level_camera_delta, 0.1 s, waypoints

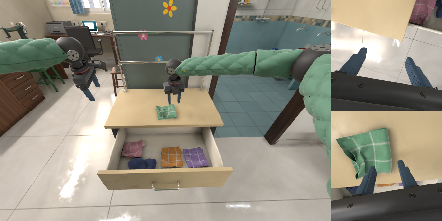R 50 473 659, 4 100 1, 98 -4 17, 44. L -344 344 561, 0 97 24, 2 24 -97, 81. Base. Head 0 39. Camera 1361, 0 64 77, 100 0 0

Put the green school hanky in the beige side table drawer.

R515501503499500504500 L500500500500500500500 B500500500
